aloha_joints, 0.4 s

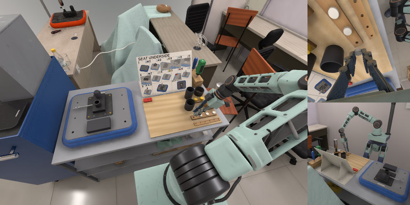R joints 82 63 45 100 -25 48 -105, 392 -262 81, 11 42 -90, -96 26 0, 19. Torso joints 394. Base. Camera -6 117 774, 61 -14 -78, -23 -97 0
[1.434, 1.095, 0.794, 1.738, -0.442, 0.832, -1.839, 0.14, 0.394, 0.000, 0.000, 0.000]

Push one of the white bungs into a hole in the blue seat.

[1.383, 0.953, 0.849, 1.905, -0.373, 0.732, -1.679, 0.09, 0.394, 0.000, 0.000, 0.000]
